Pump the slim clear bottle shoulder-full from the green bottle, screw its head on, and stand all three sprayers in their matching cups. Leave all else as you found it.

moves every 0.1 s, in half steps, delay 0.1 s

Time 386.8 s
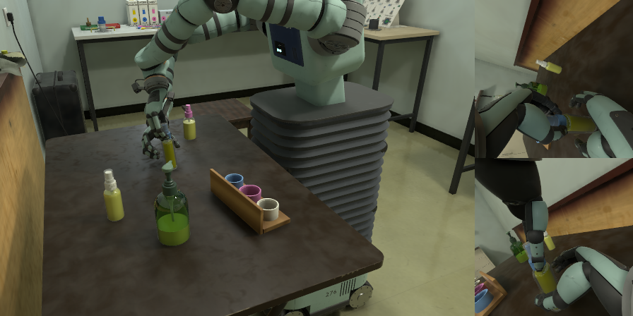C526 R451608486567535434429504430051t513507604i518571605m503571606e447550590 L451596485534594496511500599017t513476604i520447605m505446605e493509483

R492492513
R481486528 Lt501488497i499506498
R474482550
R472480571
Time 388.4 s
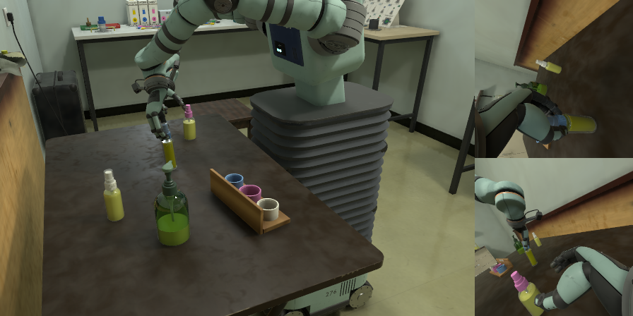C526 R447599556566535433428504431051t513507604i518571605m503571606e454526644 L451596485534594496511500599017t513476604i520447605m505447605e493510483

R510490601e541490559
R510490591
R508492570
R504492548e524498524
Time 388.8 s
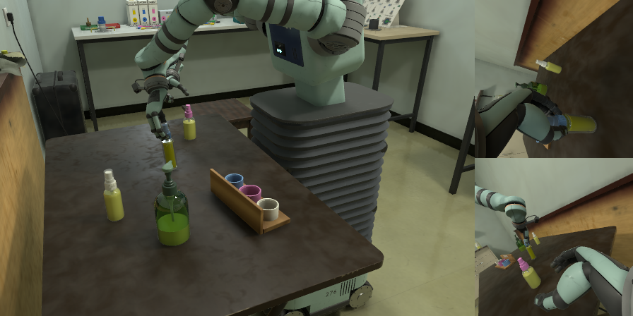C526 R448597577566535433428504431051t513507604i518571605m503571606e463523655 L451596486534594496511500599017t513476604i520447605m505447605e493510483

R503496522
R502498506
R503498500
Lm500505498
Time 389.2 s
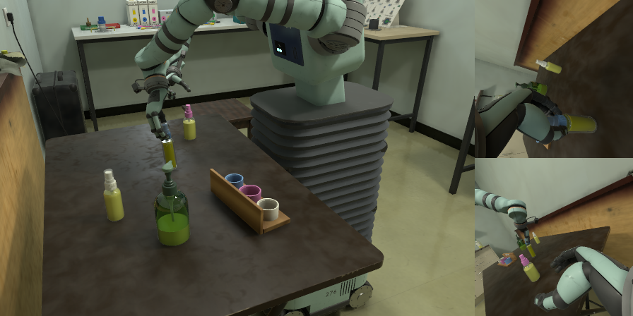C526 R448597582566535434428504430051t513507604i518571605m503571606e465523658 L451596485534594496511500599017t513476604i520447605m505447605e493510483

hold
hold
R502496499
R500496497
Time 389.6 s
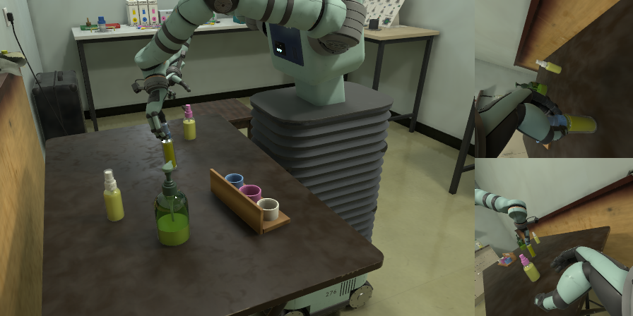C526 R448597582567535434428504430051t513507604i518571605m503571606e465523658 L451596485534594496511500599017t513476604i520447605m505446605e493510483

hold
hold
hold
L503480498
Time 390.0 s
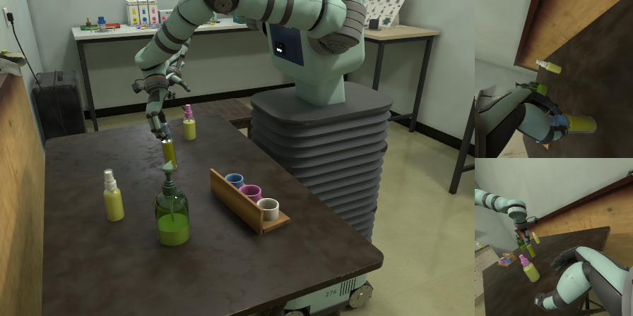C526 R448597581567535434428504430051t513507604i518571605m503571606e465523657 L451596485534594496511500599017t513476604i520447605m505446605e493510483

L503462498500498500500
L506448498500494500500
L511442495500488500500
L515454490500480500500
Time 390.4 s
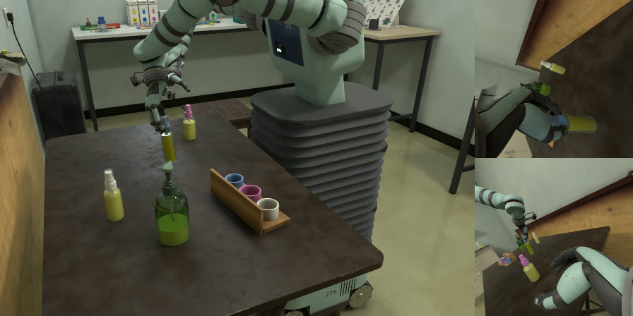C526 R448597581567535434428504430051t513507604i518571605m503571606e465523657 L452588485534594497508500600017t513476604i520447605m505446605e495503482

L520474486500472500500
L522486482497468500500
L523492481497466500500
L523494481498464501500
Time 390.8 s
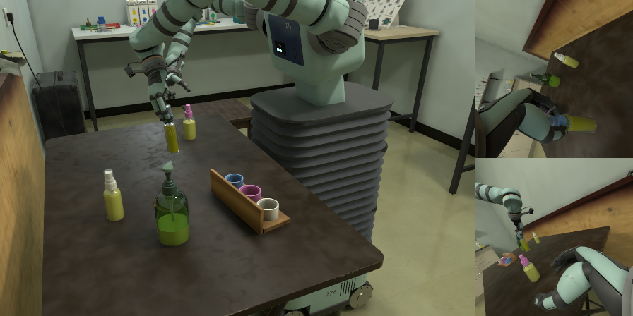C526 R448597581567535434428504430051t513507604i518571605m503571606e465523657 L455583482533594504486501599017t513476604i520447605m505446605e497501480

L526494482498464501500
L526494482500464500500
L525494483500464500500
L525494483498464501500
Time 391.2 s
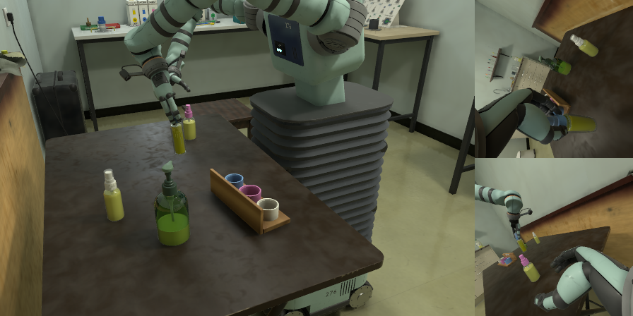C526 R448597581567535434428504430051t513507604i518571605m503571606e465523657 L460583479530594512459501591017t513476604i520447605m505446605e498502475

L526494482498464501500
L526494482500466500500
L526494482500466500500
L526494482498464501500
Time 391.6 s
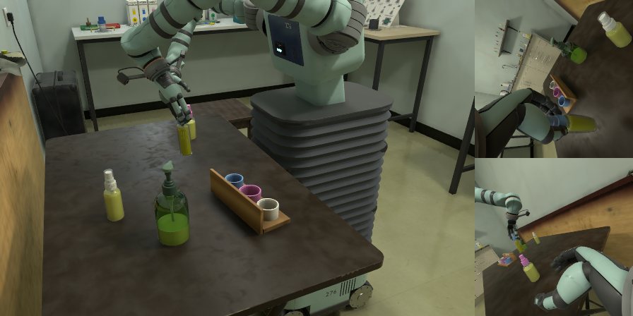C526 R448597581567535434428504430051t513507604i518571605m503571606e465523657 L465582475525595519436502577017t513476604i520447605m505446605e501502468

L525494483497464500500
L525494483499464498500
L526494482500464500500
L526494482498466501500
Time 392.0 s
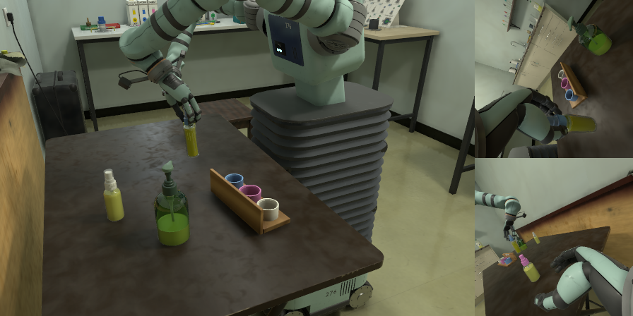C526 R448597581567535434428504430051t513507604i518571605m503571606e465523657 L470581472519595524417502556017t513476604i520447605m505446605e505502461

L527494483498466501500
L526494484500464500500
L526494484500464500500
L527494483498464501500
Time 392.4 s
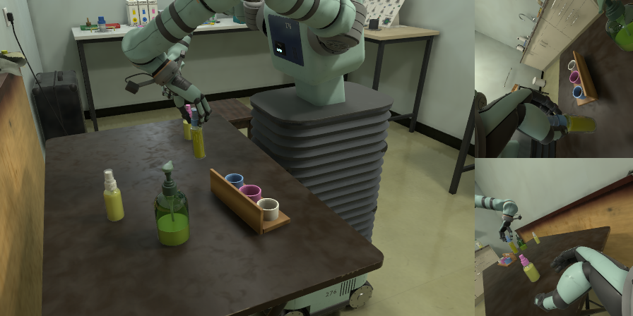C526 R448597581567535434428504430051t513507604i518571605m503571606e465523657 L475580468511595528405502532017t513476604i520447605m505446605e511502453

L526494482498464501500
L525494483500466500500
L526494484500466500500
L526494484500464500500
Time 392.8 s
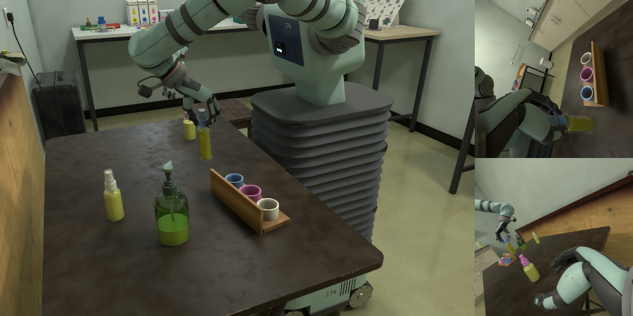C526 R448597581567535434428504430051t513507604i518571605m503571606e465523657 L480580465503596529400502505017t513476604i520447605m505446605e519502445

L526494484498464501500
L526494484498466501500
L526494484500466500500
L526494484500464500500
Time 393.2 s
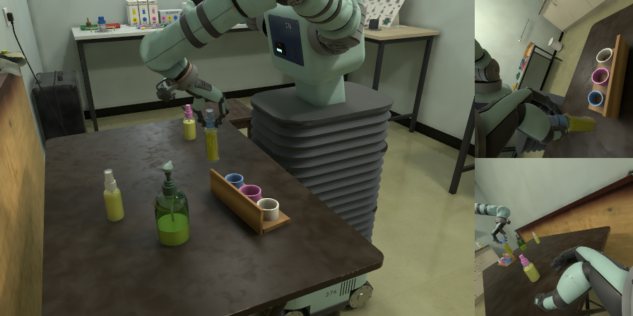C526 R448597581567535434428504430051t513507604i518571605m503571606e465523657 L484579462495596528402501481017t513476604i520447605m505446605e526502439

L526494484500464500500
L527494486500466500500
L525494487498466501500
L524494486498464501500
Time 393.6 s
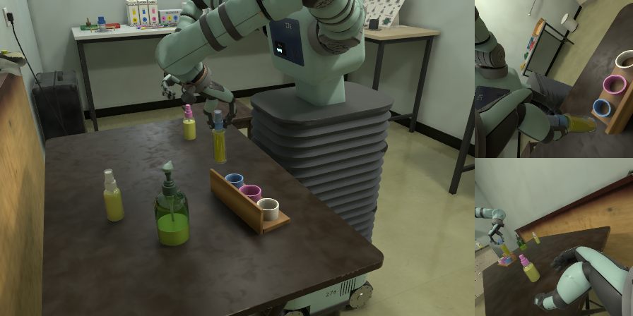C526 R448597581567535434428504430051t513507604i518571605m503571606e465523657 L490579458487596525412500452017t513476604i520447605m505446605e539503432

L524494486500464500500
L524494486500466500500
L524496486498466501500t500488497i498506498m500505499
L522502487498470501500
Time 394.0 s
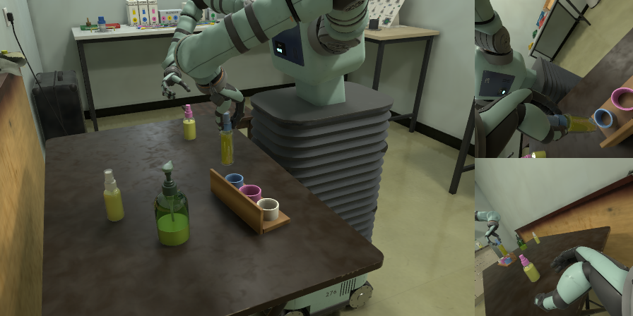C526 R448596581567535434428504430051t513507604i518571605m503571606e465523657 L494578454480596519428499430017t513476604i520447605m505446605e551504428

L519512489500476500500
L511522495500484500500
L506528498
L503518500
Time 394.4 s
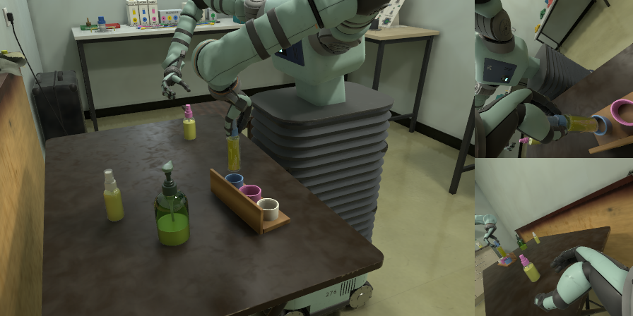C526 R448596581566535434428504430051t513507604i518571605m503571606e465523657 L497581452477596516440499420017t513476604i519447605m505446606e555506427

hold
R503496500
hold
hold
